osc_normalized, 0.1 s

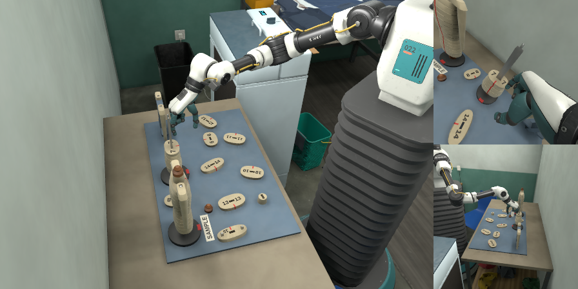R 479 -513 184, 5 15 -99, 96 -27 0, 42, tips 15 8 124, 15 86 126, 6 44 70, -10 41 62, -21 40 57. Base. Camera 1062 231 979, -52 -52 -68, -71 70 0

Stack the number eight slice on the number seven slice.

[-0.008, 0.050, -0.010, -0.049, 0.007, 0.093, 0.12, 0.000, 0.000, 0.000, 0.000, 0.000, 0.000, 0.000, 0.001, 0.008, 0.000, -0.001, 0.013, 0.003, -0.005, 0.007, 0.000, 0.000, 0.000]
